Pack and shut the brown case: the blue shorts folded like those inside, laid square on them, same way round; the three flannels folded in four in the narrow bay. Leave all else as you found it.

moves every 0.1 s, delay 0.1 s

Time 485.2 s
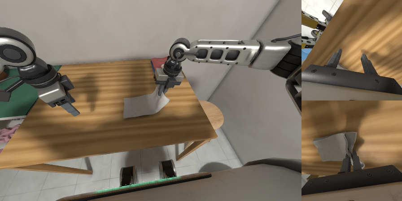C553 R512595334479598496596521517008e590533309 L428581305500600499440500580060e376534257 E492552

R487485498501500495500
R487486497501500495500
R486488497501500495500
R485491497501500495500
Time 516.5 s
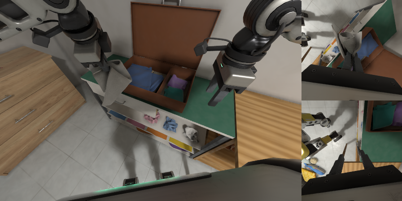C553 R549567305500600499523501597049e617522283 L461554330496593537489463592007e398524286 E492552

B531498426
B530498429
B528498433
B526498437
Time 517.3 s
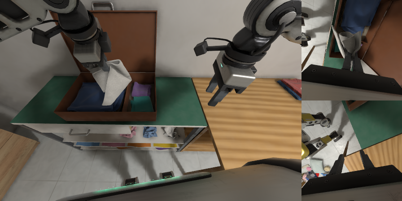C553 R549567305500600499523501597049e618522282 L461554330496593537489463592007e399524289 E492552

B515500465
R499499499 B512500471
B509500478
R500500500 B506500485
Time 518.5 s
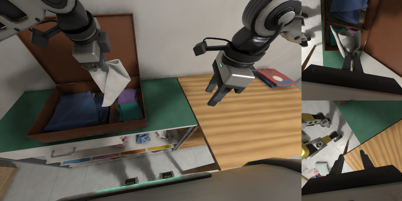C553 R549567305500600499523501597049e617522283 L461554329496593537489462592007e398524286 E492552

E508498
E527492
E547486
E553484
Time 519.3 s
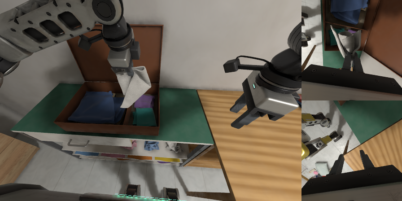C549 R564568292500600499543501590049e625523256 L483556335504593537509462592007e412525306 E505548

hold
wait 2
L504514504501504500500
L509529508501507500500
L510535510501507500500
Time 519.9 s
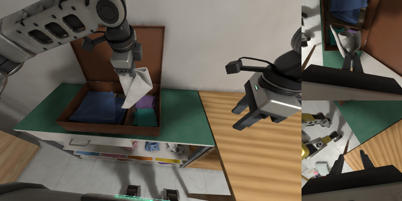C549 R564568292500600500544500590049e625523255 L484558336505592538512462592007e412526307 E505548

L510534509502508500500
L510534509502508500500
L509533508502507500500
L505525505501505500500
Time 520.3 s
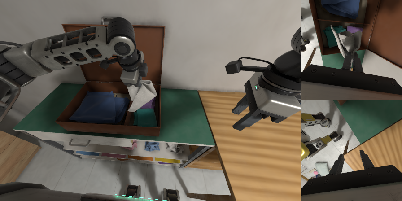C549 R564568291500600499544501590049e625523255 L488572339509592539521460589007e413535307 E505548

L500517502501503499500
L498514501501502499500
L498514501502502500500
L498513501502502500500
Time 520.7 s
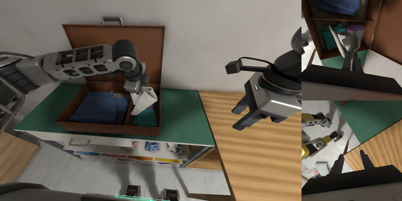C549 R564568292500600499544501590049e625523255 L490582341512591540526459587007e412540306 E505548

L498513501501502500500
L498514501501502500500
L498514501501502499500
L497512502502502499500
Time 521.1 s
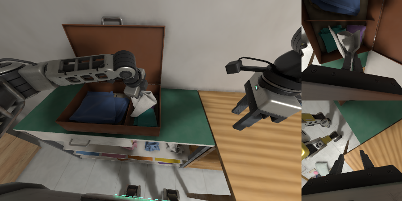C549 R564568291500600499544501590049e625523255 L489588342513590541528457586007e411543305 E505548

L496511502502501500500
L495511502502500500500
L495511503503500499500
L497511505504500499500e496503497
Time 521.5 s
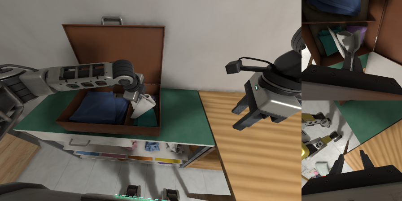C549 R564568291500600499544501590049e625523255 L487594343515589543529454584007e409546303 E505548

L500510507504500499500
L501510508504501498500
L502510507505501498500
L501510507505500499500
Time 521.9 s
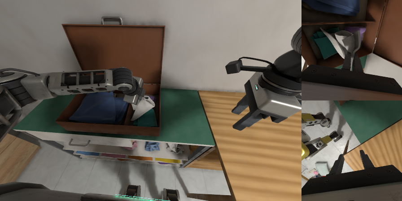C549 R564568291500600499544501590049e625523255 L487598345516587547528450582007e407548302 E505548

L501509507504500499500
L501506505503500499500
hold
hold
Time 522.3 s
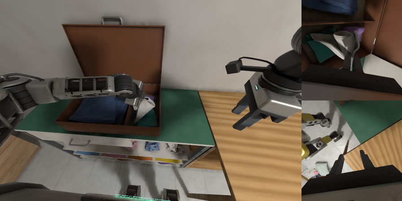C549 R564568291500600499544501590049e625523255 L487603348518583553527444578007e408550301 E505548

L500499500
hold
hold
hold
L500499501
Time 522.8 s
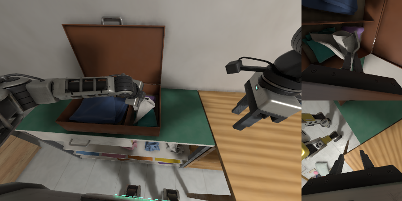C549 R564568291500600499544501590049e625523255 L487603348518583553527444578007e408550301 E505548

hold
hold
hold
hold
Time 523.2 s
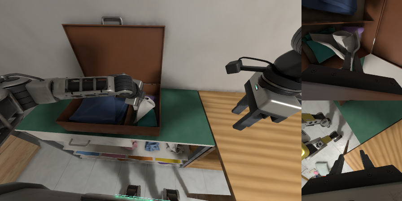C549 R564568291500600499544501590049e625523255 L487603349518583553527444578007e408550301 E505548

hold
hold
L501503502502498499500
L502507504504497498500
L503509505505497499500
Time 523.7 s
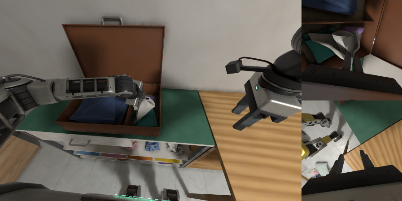C549 R564568291500600499544501590049e625523255 L487604349518582555525442578007e408551301 E505548

L503508505505496499500
L503508506505496498500
L502509505505496498500
L502510503505495499500
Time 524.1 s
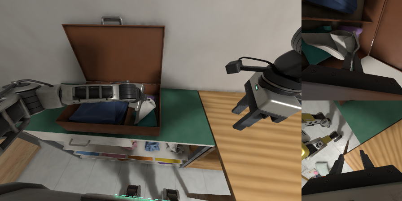C549 R564568291500600499544501590049e625523255 L489608352516577561520437575007e410555301 E505548

L502510500504494499500
L502511499504494499500
L502510499505495499500
L501506499
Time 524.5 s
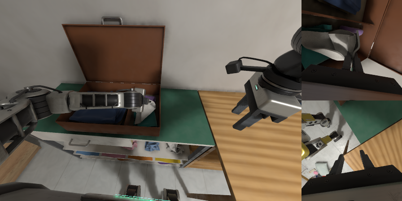C549 R564568291500600499544501590049e625523255 L490612352512573567513432572007e413560301 E505548

L500502499501499500500
hold
hold
hold
L500493503502503499500
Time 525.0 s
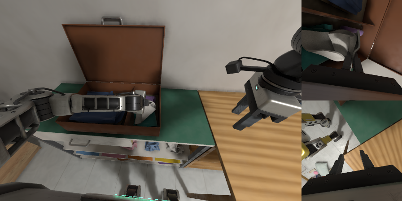C549 R564568291500600499544501590049e625523255 L490613352511572569512430571007e414561300 E505548

L501487506504506499500
L501485507505508499500
L501487507505508499500
L500492509504507499500
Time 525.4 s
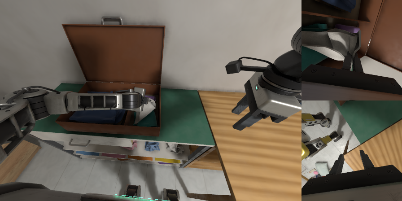C549 R564568291500600499544501590049e625523255 L490609354517569571516427567007e411559300 E505548

L501497511503507499500
L501501512503506499500
L501502512503506498500e497496500
L501501512503506498500
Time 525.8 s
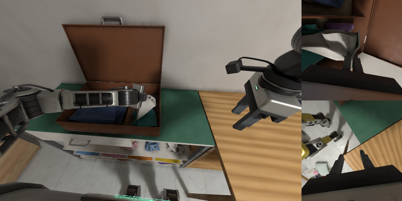C549 R564568291500600499544501590049e625523255 L490607358525565572522424561007e408557299 E505548

L501501511504506499500
L500504507
L500508502
L500509500
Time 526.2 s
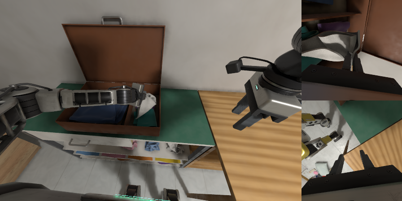C549 R564568291500600499544501590049e625523255 L491608363532561572525421556007e407556299 E505548

L500509499
L500506499
hold
hold
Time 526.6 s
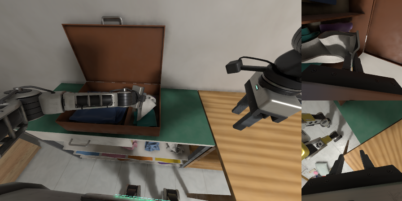C549 R564568291500600499544501590049e625523255 L491612362532561572525421556007e408558298 E505548

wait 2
L500501495499498501500
L500502490498496501500
L500503487498496501500
L499504487498495501500
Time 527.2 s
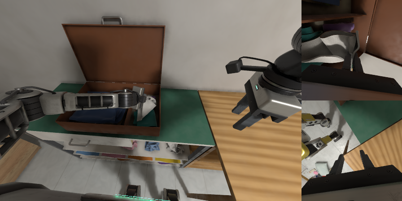C549 R564568291500600499544501590049e625523255 L491612360529563572524422558007e408559299 E505548

L499504487497495501500
L499504488497495501500
L500504488498495501500
L500503489498495501500
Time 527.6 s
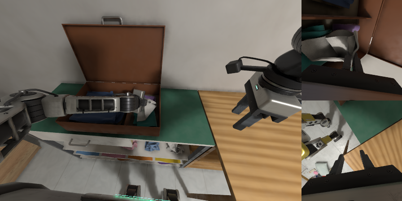C549 R564568291500600499544501590049e625523255 L490614354523566571520425563007e409561298 E505548

L500502493
L500501497499499500500
hold
hold
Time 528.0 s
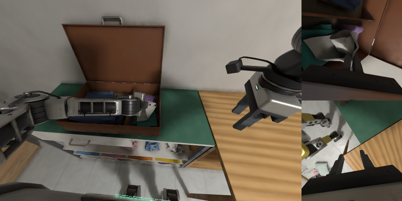C549 R564568291500600499544501590049e625523255 L490615351519568571518427566007e411562298 E505548

hold
hold
hold
L501500500
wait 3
L500501499499499500500
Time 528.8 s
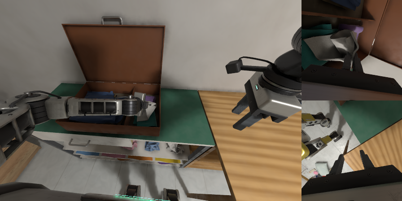C549 R564568291500600499544501590049e625523255 L490615351519568571518427566007e411562298 E505548

L500503497497498500500
L501504496496497501500
L501504495496496501500
L501503495497496500500
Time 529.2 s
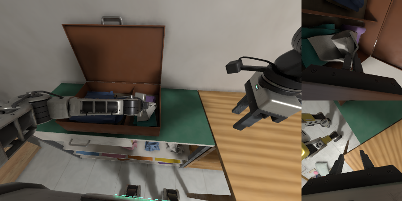C549 R564568291500600499544501590049e625523255 L491616350516571569516430569007e412563299 E505548

L500504495497496500500
L501504494496496501500
L501504494496496501500
L501504495496497501500
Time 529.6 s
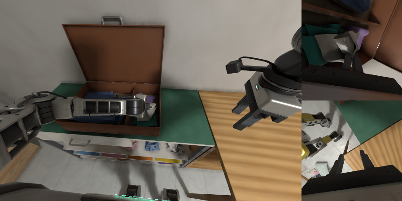C549 R564568291500600499544501590049e625523255 L491618348512574566513433573007e414564299 E505548

L500504495496497501500
L500504495496496500500
L501504495496496500500
L502504496495497501500
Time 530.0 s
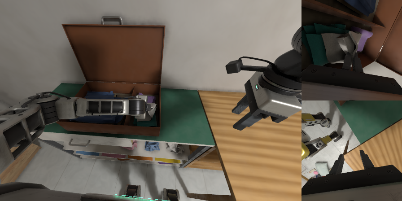C549 R564568291500600499544501590049e625523255 L491620345507578562509438578007e416565300 E505548

L501505496493497501500
L501505496493498500500
L501505495493498500500
L501506495493497500500e505498503
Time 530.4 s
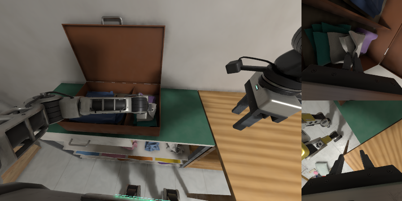C549 R564568291500600499544501590049e625523255 L492621344505583556507444583007e419565300 E505548

L502506496493497500500
L502505496493498500500
L501505495493498500500
L501505495493498501500
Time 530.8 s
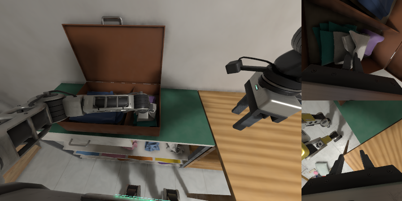C549 R564568292500600499544501590049e625523255 L492624342502588547504453588007e421565301 E505548

L501506496493498501500
L501506496493498500500
L501506496493498500500
L501505496493499500500
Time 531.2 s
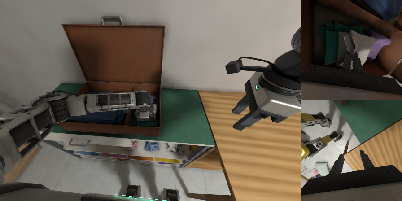C549 R564568291500600499544501590049e625523255 L493627340500593537501463593007e423566302 E505548

L501506496492499500500
L501506496492499500500
L501506496493499500500
L501505496493499500500
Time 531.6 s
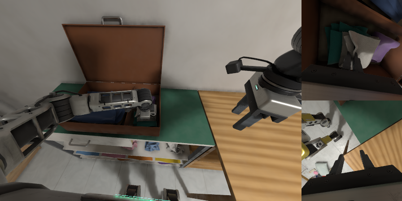C549 R564568291500600499544501590049e625523255 L493629338500596527500473596007e425566302 E505548

L500503497495499500500
L500502499
hold
L500500500
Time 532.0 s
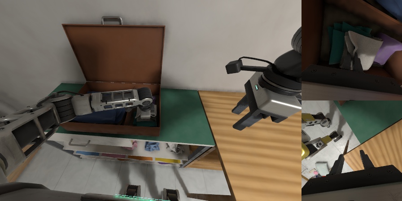C549 R564568291500600499544501590049e625523255 L494631337499598521498479598007e426567302 E505548

L500500500500500500512
L499499499498500500500
L499499497496500500509
L500499497495500500500
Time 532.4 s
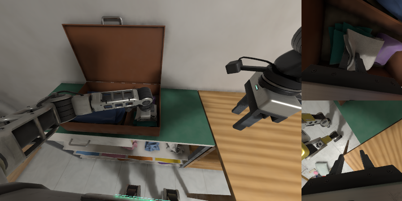C549 R564568291500600499544501590049e625523255 L493631337499598520499480598019e426567302 E505548

L500500495494500499505
L500500495493500499500
L500501494493500500500
L500501494494500500500
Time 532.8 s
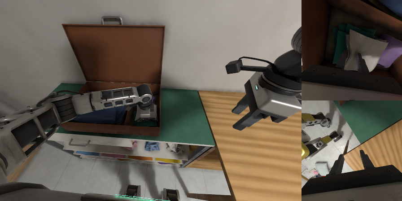C549 R564568291500600499544501590049e625523255 L493630334500600510498490600030e427567302 E505548

L500501494495500500500
L500500493496501500500
L500500493496501500500
L500500493496500500500
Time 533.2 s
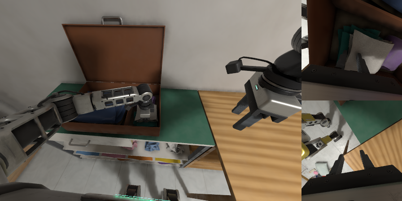C549 R564568291500600499544501590049e625523255 L493631331500600502499498600030e427567302 E505548

L500500494496500500500
L500501493495500500500
L500501493495500500500
L500500493496501500500
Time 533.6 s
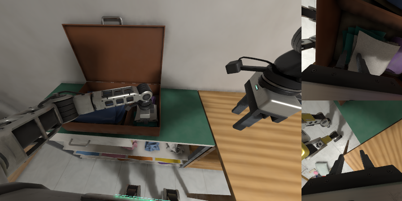C549 R564568291500600499544501590049e625523255 L493631329500600496499504600030e427567302 E505548

L500500494496501500500
L499501493496500500500
L499501493496500500500
L500500494496500500500
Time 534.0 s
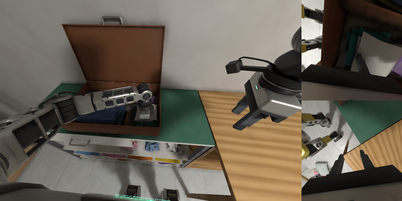C549 R564568291500600499544501590049e625523255 L493631326500600490500510600030e428568302 E505548

L500500496497500500500
hold
hold
hold
L500490501502500500500
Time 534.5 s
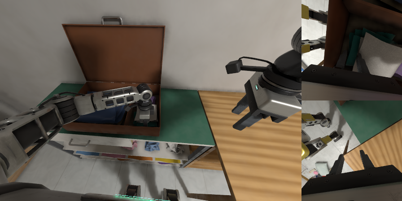C549 R564568291500600499544501590049e625523255 L493631324500599486500514599030e428568302 E505548

L499480501504500500503
L499477501505500500500
L498477502504500500500
L496476503504501500500e492486504
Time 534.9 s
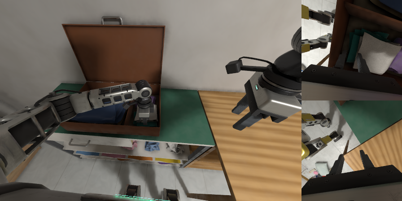C549 R564568292500600499544501590049e625523255 L493624324500600491500509600033e426566303 E505548

L493475503504501500500
L491475503505501500500
L491476503505501500500
L491475504504501501500
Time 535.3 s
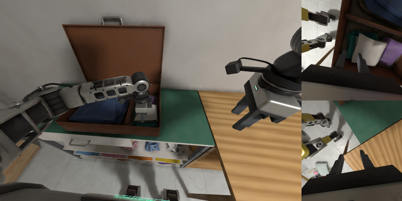C549 R564568292500600500544501590049e625523255 L490615326500600497501503600033e421560304 E505548

L492475504504501500503
L491475503504501500500
L490476504504501500500
L486480505505501500500
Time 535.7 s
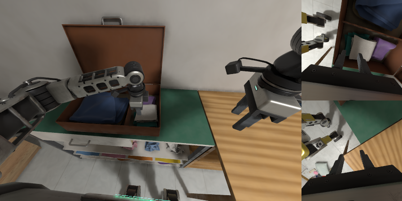C549 R564568291500600499544501590049e625523255 L486602327500600505503495600036e417555304 E505548

L481483505506502500500
L478485505506502500500
L478486506505501500500
L478485506505501500500
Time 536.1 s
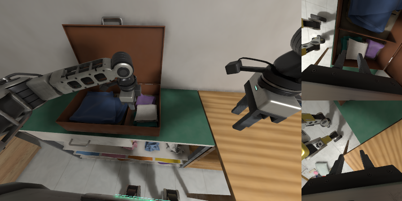C549 R564568291500600499544501590049e625523255 L478594330501599514505486599036e409551302 E505548

L480486505506502500500
L488492503
L496498501
hold
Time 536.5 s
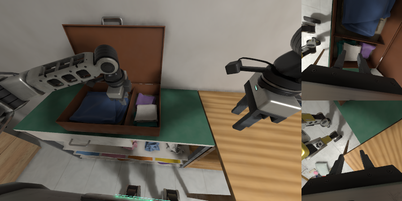C549 R564568292500600500544501590049e625523255 L470589332501598521507479598036e402548298 E505548

hold
L497496505504495497500
L494491511507490494497
L493489512508489493500
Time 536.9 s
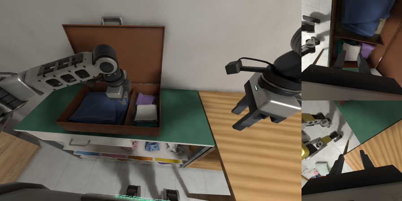C549 R564568291500600499544501590049e625523255 L470589332502598522506478597036e401548297 E505548

L494489512508489493500
L493489512508489494500
L493490512508489493500
L493489512509489493500
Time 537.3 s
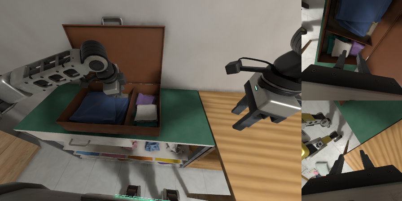C549 R564568291500600499544501590049e625523255 L467584337507594534487467593032e396547294 E505548

L492489512509489494500
L493489512508489493500
L493489512508489493500
L493489512509490493500
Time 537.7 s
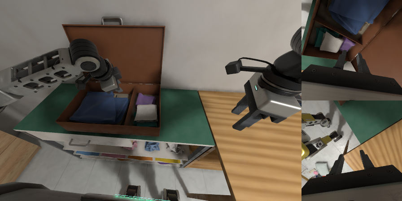C549 R564568291500600499544501590049e625523255 L463578343510587549465457583033e393547291 E505548

L492489513509489494497
L492489512508489494497
L492489512508489493500
L492489512508489493500e495497496
